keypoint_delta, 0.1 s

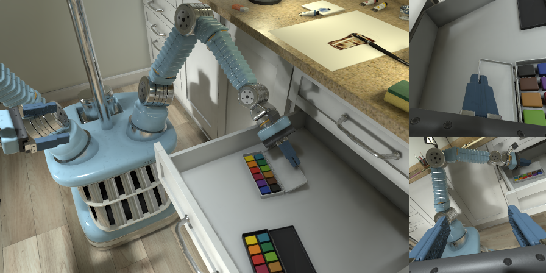R -359 492 618, 80 21 56, 50 25 -83, 94. L 249 656 644, 49 53 -70, -84 50 -21, 2. Camera 710, 0 66 75, 100 1 0

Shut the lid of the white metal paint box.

R500500500500500500500500500 L482499495526487507515487505
